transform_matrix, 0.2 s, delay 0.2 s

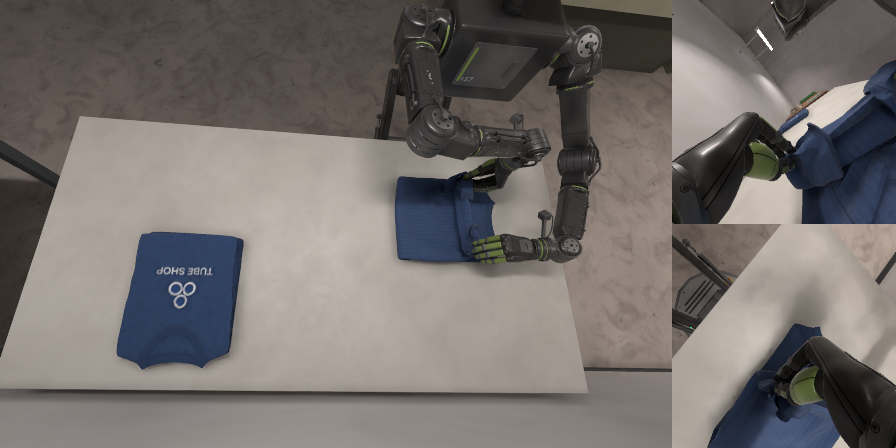R 320 26 894, 1 -67 -75, 0 75 -67, 0, tips 12 35 125, 20 48 125, 4 51 125, -13 48 122, -28 49 109. L 545 27 891, 0 -69 -72, 0 72 -69, 2, tips 15 -35 126, 25 -51 126, 4 -53 127, -13 -48 122, -28 -49 109. Base. Camera 773 -468 1740, -31 9 -95, -2 99 10
right matrix: -1.000 0.000 0.009 0.320 -0.006 0.746 -0.666 0.026 -0.007 -0.666 -0.746 0.894; gripper: 0.000; thumb: 0.012 0.035 0.125; index: 0.020 0.048 0.125; middle: 0.004 0.051 0.125; ring: -0.013 0.048 0.122; little: -0.028 0.049 0.109
left matrix: -1.000 -0.003 0.004 0.545 -0.005 0.721 -0.693 0.027 -0.001 -0.693 -0.721 0.891; gripper: 0.002; thumb: 0.015 -0.035 0.126; index: 0.025 -0.051 0.126; middle: 0.004 -0.053 0.127; ring: -0.013 -0.048 0.122; little: -0.028 -0.049 0.109
base: 0.000 0.000 0.000

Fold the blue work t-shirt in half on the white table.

right matrix: -1.000 0.000 0.009 0.321 -0.006 0.745 -0.667 0.008 -0.006 -0.667 -0.745 0.894; thumb: 0.018 0.062 0.115; index: 0.020 0.036 0.119; middle: 0.005 0.044 0.122; ring: -0.012 0.048 0.122
left matrix: -1.000 -0.003 0.005 0.545 -0.005 0.720 -0.693 0.009 -0.001 -0.693 -0.720 0.891; gripper: 0.000; thumb: 0.017 -0.062 0.115; index: 0.020 -0.037 0.120; middle: 0.005 -0.043 0.122; ring: -0.013 -0.047 0.122
base: 0.000 0.018 0.000
